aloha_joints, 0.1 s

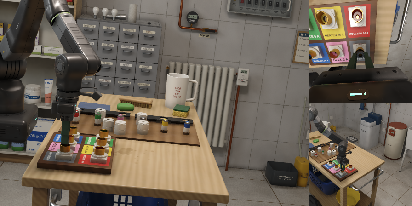R joints 50 43 81 0 56 -51, 348 -450 934, 0 0 -100, 1 -100 0, 23. Torso joints 476. Base. Camera 502 -1957 1447, 7 97 -24, 99 -4 10
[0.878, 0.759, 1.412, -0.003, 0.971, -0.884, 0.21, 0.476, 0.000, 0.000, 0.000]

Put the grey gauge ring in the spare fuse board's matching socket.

[0.879, 0.762, 1.414, -0.003, 0.966, -0.884, 0.15, 0.476, 0.000, 0.000, 0.000]
